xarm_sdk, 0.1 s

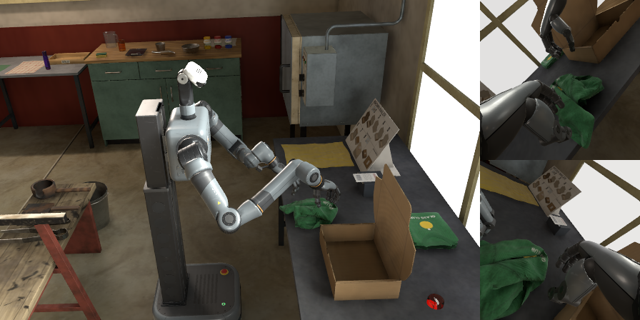R 611 -227 141, 5 3 -100, 82 56 6, 42, tips 17 18 124, 26 76 124, 6 76 124, -15 76 121. L 472 -74 100, 7 -2 -100, -95 29 -8, 39, tips 17 -19 124, 26 -75 125, 6 -75 124, -15 -75 121. Base. Camera 273 -1769 1210, 0 88 -48, 100 -2 -4
right.set_servo_cartesian([610.9, -226.7, 141.3, 176.6, -0.1, 124.3])
right.set_gripper_position(371)
right.move_thumb(17.2, 17.8, 123.6)
right.move_index(26.2, 76.1, 124.4)
right.move_middle(5.6, 76.4, 124.3)
right.move_ring(-15.2, 75.7, 120.8)
left.set_servo_cartesian([472.0, -73.5, 100.3, -175.6, 0.0, -107.1])
left.set_gripper_position(348)
left.move_thumb(16.9, -18.8, 123.9)
left.move_index(26.1, -74.6, 124.6)
left.move_middle(5.6, -74.7, 124.4)
left.move_ring(-15.1, -74.8, 120.7)
base.move(0.0, 0.0, 0.0)

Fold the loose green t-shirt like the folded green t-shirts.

right.set_servo_cartesian([610.8, -226.4, 141.4, 176.6, -0.1, 124.3])
right.move_thumb(17.2, 18.0, 123.6)
right.move_index(26.3, 76.2, 124.4)
right.move_middle(5.6, 76.9, 124.8)
right.move_ring(-15.7, 75.7, 120.8)
left.set_servo_cartesian([472.5, -97.5, 83.7, -178.4, -0.1, -104.2])
left.set_gripper_position(350)
left.move_thumb(17.0, -18.5, 123.9)
left.move_index(25.6, -74.0, 125.3)
left.move_middle(5.6, -74.1, 125.1)
left.move_ring(-14.6, -74.9, 120.7)
base.move(0.3, 0.0, 0.0)
